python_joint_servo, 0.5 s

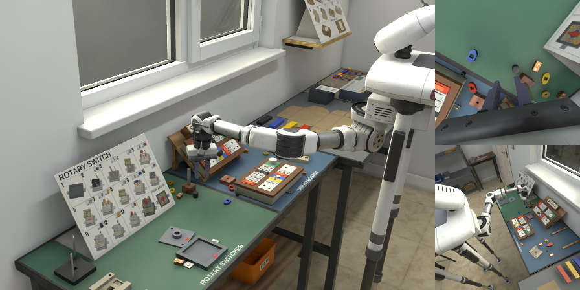R joints -65 97 95 79 81 87 34, 779 261 100, -1 -1 -100, 74 68 -1, 29. Torso joints 666. Base. Camera -41 1643 971, 44 -80 -42, -87 -49 3
arm.servo_j([-1.136, 1.697, 1.659, 1.375, 1.422, 1.518, 0.599])
arm.gripper.move(0.029)
torso.move(0.666)
base.move(0.000, 0.000, 0.000)

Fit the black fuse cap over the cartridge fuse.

arm.servo_j([-1.091, 1.649, 1.698, 1.277, 1.460, 1.472, 0.590])
